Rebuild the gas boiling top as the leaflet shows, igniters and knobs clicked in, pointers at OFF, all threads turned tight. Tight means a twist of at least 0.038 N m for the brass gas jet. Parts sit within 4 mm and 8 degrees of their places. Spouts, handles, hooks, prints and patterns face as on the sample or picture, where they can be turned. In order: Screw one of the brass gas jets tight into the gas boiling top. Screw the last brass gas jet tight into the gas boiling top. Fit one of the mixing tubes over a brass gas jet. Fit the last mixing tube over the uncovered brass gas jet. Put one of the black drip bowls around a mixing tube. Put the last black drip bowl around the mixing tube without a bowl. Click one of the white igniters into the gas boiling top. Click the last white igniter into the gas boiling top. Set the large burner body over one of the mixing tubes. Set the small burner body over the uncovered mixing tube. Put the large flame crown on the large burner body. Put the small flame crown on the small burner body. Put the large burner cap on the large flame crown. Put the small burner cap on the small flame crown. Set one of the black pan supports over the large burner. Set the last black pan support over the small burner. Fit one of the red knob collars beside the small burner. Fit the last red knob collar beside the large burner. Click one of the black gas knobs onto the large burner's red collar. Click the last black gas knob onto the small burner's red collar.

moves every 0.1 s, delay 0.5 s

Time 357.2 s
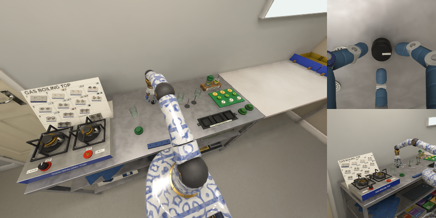C551 R470677417500600500436500577045t500470646i526516647m474515647e495592344

Rt500504500i496497500m505498500
Rt500504500i496497500m505497500
Rt500504500i496498500m505497500
Rt500504500i496498500m505497500
Rt500504500i496498500m505497500
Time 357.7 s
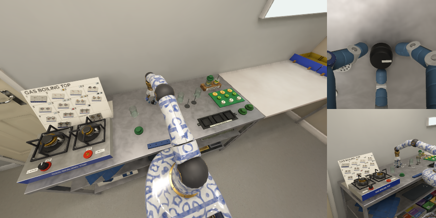C551 R470682417500600500436500577045t500470646i526516647m474515647e495593344

Rt500504500i496497500m505497500
R500500500t500501499i497498498m504498498
Rt500505498i493496497m508496496
Rt500508496i489494494m511493493
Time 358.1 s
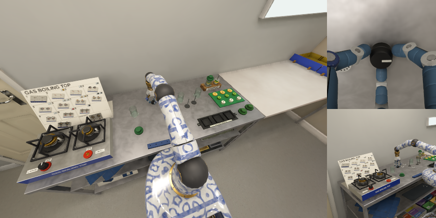C551 R470682417500600500436500577033t500475646i522513647m480512647e495593344

R500498500
R500491500t500508497m510494495
R499482499
R496470494500501501500i490495496
R492461488500502501500
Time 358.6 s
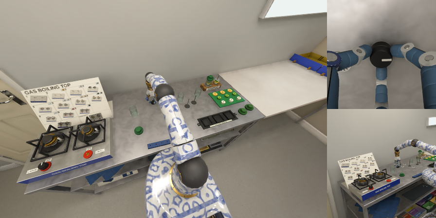C551 R469682417500600500436500577029t500476646i520511647m482510647e495593344

R484462477500505500500
R477468467500507499500
R473474462500508500500
R471478460499509500500
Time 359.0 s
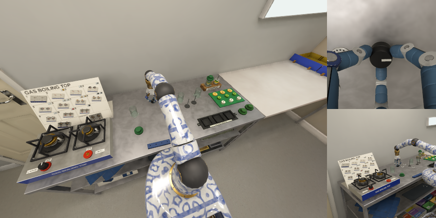C551 R469676416500600500436500577028t500477646i520511646m482510646e495591343

R471482459499510500500
R470484458499510500500
R470486457499509500500
R470488457499509500500
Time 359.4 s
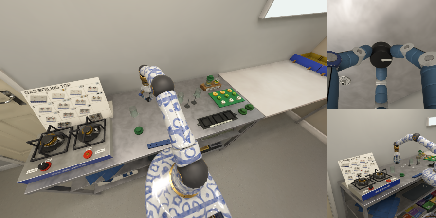C551 R463662407499600501442499581028t500477646i520511646m482510646e493576335

R469489458500510500500
R469490458500510500500
R469491457499510500500
R469491457499510500500
